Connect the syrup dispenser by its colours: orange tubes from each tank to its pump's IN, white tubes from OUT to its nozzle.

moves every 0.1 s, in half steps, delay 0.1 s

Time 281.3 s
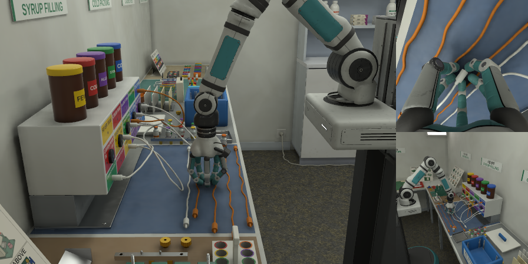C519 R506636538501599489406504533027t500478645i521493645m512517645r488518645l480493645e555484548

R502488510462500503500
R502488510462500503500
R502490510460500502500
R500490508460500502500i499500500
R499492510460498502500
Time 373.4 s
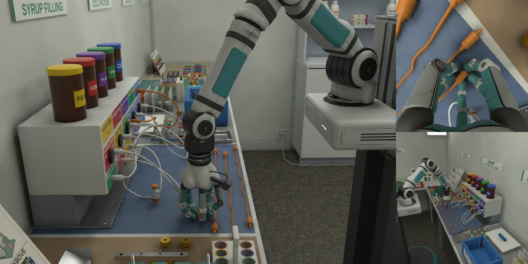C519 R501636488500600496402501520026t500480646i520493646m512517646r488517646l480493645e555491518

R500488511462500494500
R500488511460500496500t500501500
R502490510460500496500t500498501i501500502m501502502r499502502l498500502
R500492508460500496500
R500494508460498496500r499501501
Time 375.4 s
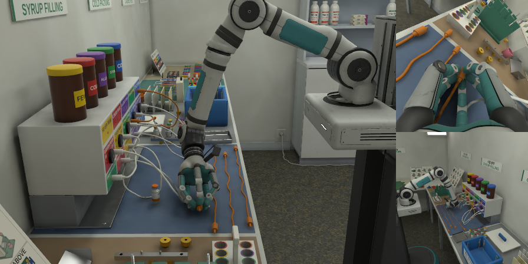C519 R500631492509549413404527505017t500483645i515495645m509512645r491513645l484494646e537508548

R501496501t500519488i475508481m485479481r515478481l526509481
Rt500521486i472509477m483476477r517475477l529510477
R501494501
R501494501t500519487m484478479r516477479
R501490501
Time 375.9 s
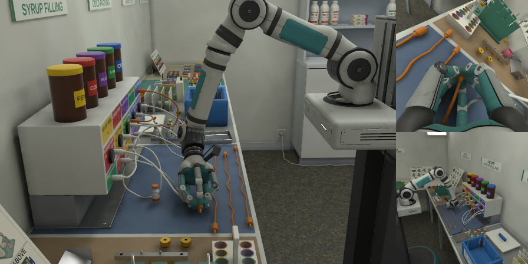C519 R500630492509549413404527505008t500487644i510496643m506509643r494510643l488496644e537507548

R501484501
R501478501
R504470501
R504468501
R501478501
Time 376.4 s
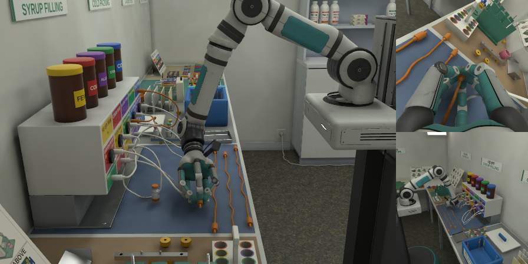C519 R500626492509549413404527505008t500487643i510496643m506509643r494510643l488496644e539504548

hold
hold
hold
R505478480499494504500
R508456456500488508500
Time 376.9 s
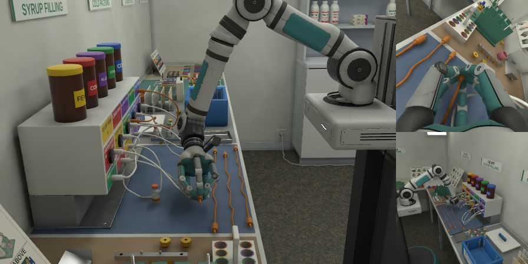C519 R500623492510549413404527504008t500487643i510496643m506509643r494510643l488496644e541501547

R510436433506486511500
R510424422513490512500
R509426429531506507500
R508436442548522501500
R505442453548536501500
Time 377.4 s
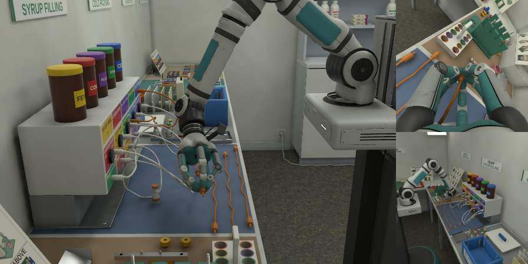C519 R502607474508564424402519505008t500487643i510496643m506509643r494510643l488496644e559482534

R501446460540542507500
R499450466532546510500
R489454476522548518500
R478458485514548524500
R470464494512546528500
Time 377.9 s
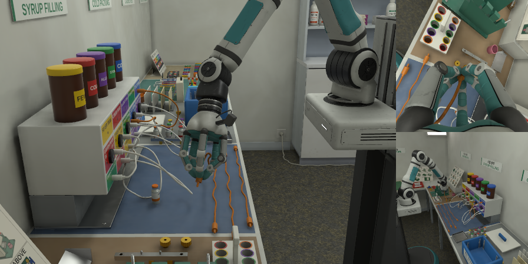C519 R499594465475583450412502548008t500487643i510496643m506509643r494510643l488496644e580469530

R456476506516540542500
R446488518519534553500
R447500528512538546500
R452504529499542540500
R450508530486546536500
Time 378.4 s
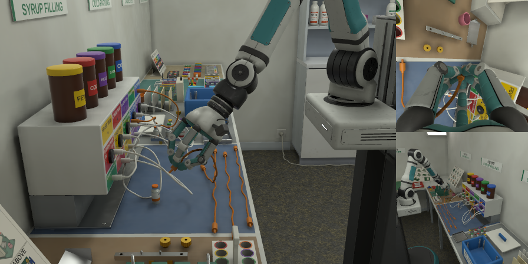C519 R487590468435571474438469572008t500487643i510496643m506509643r494510643l488496644e583470525

R449512532472548536500
R449514532463546540500
R442518533455542543500
R433518534449538546500
R429518533460528537500
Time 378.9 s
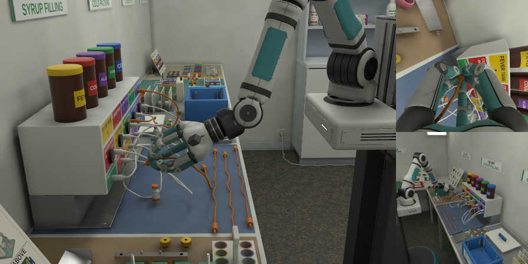C519 R469592477406534494488483598008t500487643i510496643m506509643r494510643l488496644e567485511

R430518528477518522500
R443514523489512512500
R461510516
R481504509499502501500
hold
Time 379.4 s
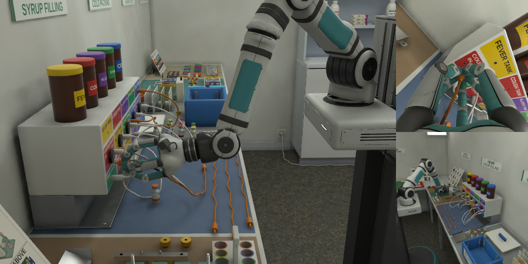C519 R454595482402519502502499600008t500487643i510496643m506509643r494510643l488496644e557495509

hold
hold
R501498501
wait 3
R499498501
R493498502500502500500
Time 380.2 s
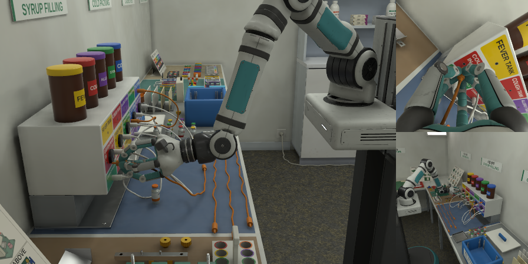C519 R453595482402519502502499600008t500487643i510496643m506509643r494510643l488496644e557495509

R490498502
R490496502
R490496502
R492498503
R492498503
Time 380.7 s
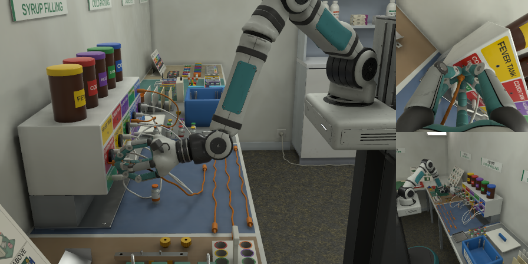C519 R450595482402519503503499600008t500487643i510496643m506509643r494510643l488496644e556496509

R492496503
R490498502
R487498502
hold
hold
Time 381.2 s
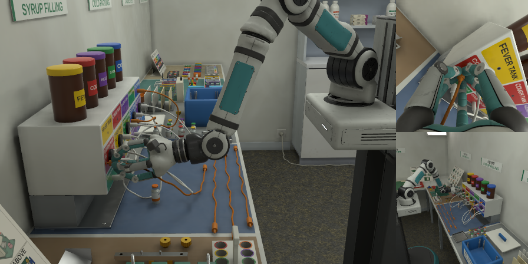C519 R449595482402519503503499600008t500487643i510496643m506509643r494510643l488496644e555497509

R500498503
hold
hold
R500498503
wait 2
R493498502
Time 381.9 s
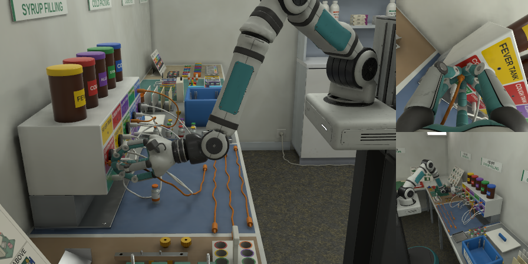C519 R449595482402519503503499600008t500487643i510496643m506509643r494510643l488496644e555497510

R486498503
R480498504
R475498504
R469498504
R468498503
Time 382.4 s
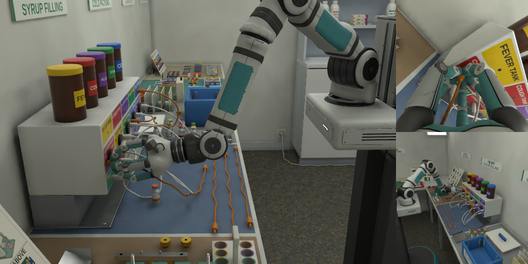C519 R447595482402519503503499600008t500488643i510496642m506509642r494510643l488496643e554498510

R473498502
hold
hold
R487498502500500500500t500510495i486505491m492488491r509487491l515505491
R499498501t500500501i499500500m500499500r500499500l501500500
R503498503t500499500i501500500m500501500r500501500l499500500
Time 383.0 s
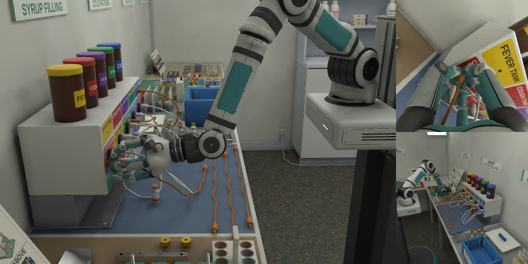C519 R447595482402519503503498600008t500487644i511496643m506509643r494510643l487496644e554497510

R503498503
R509498502t500500499i500500499m500500499r500500499l500500499
R516496504t500500499i500500499m500500499r500500499l500500499
R527494503t500497499i503499499m502503499r498502499l497499499
R537488501t500497499
